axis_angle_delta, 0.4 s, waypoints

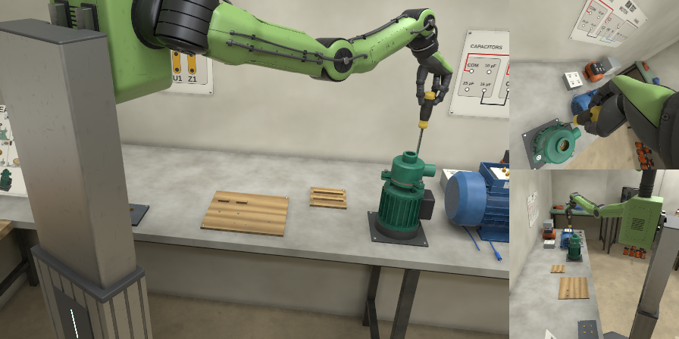R 695 -448 385, -16 -6 -99, 88 -46 -11, 26, tips 15 25 124, 24 66 126, 6 68 125, -10 40 60. Base. Camera -530 -760 767, 72 52 -46, 60 -80 2

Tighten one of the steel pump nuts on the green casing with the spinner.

position: -0.1 -0.1 -0.1; rotation: 0.33 -0.35 -0.88 44.1; gripper: 1.1; thumb: 0.1 2.1 -0.6; index: -0.2 -0.9 -0.3; middle: -0.1 -1.0 -0.3; ring: 0.0 0.1 -0.4
base: 0.0 0.0 0.0
